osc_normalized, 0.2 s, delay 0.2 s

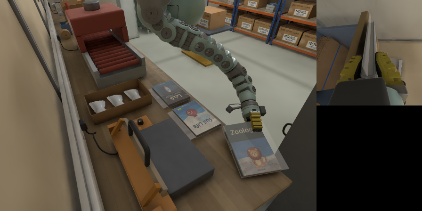R 402 446 56, 91 21 -35, 34 9 94, 20. Camera 983 256 630, -72 -27 -64, -30 95 -7

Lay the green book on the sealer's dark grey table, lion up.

[0.000, 0.000, 0.000, 0.000, 0.000, 0.000, 0.90]
